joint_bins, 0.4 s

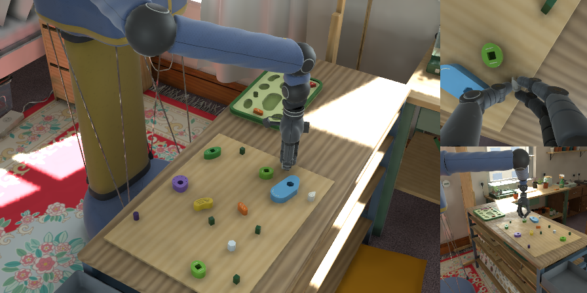R joints 93 27 -113 92 -69 1 36, 804 -129 37, 0 0 -100, -47 88 0, 6, tips 0 -14 176, 15 16 178, -15 13 178. Torso joints 788. Base. Camera 1455 -1329 1185, -47 62 -63, 79 61 1

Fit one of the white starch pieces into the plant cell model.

130 129 129 129 126 129 129 0 128 128 128 128 128 128 128 127 128 128 128 128 128
